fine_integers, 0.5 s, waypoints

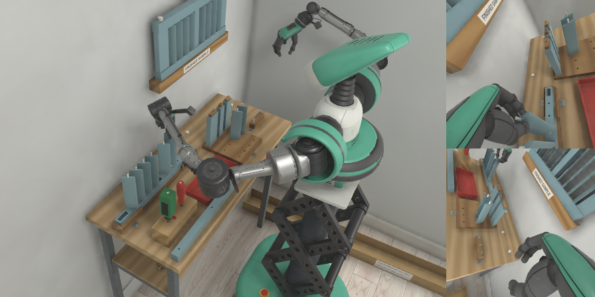R 398 -481 318, 0 0 -100, 70 72 0, 37, tips 14 21 124, 24 73 125, 6 74 126, -10 40 66, -22 39 60. L 562 180 225, -5 2 -100, -51 86 5, 5, tips 16 -38 124, 21 -58 124, 4 -57 123, -10 -40 67, -22 -39 60. Base. Camera -171 1174 1291, 33 -66 -68, -86 -50 6
39795,-48050,31848,11830,29054,-32,3748,1435,2097,12382,2424,7320,12488,611,7370,12551,-966,4003,6557,-2157,3925,5971,56236,17991,22539,8186,-29846,-548,473,1571,-3794,12386,2099,-5839,12448,363,-5695,12332,-1000,-4032,6651,-2152,-3914,6007,0,0,0

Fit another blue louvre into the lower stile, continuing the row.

39811,-48051,31842,11828,29054,-34,3760,1449,2124,12382,2421,7326,12486,608,7364,12554,-970,4003,6560,-2143,3926,5982,56507,17220,21892,8185,-29849,-553,0,1589,-4441,12194,2074,-5454,12329,390,-5372,12187,-1003,-4035,6680,-2117,-3894,6033,1,-14,-2
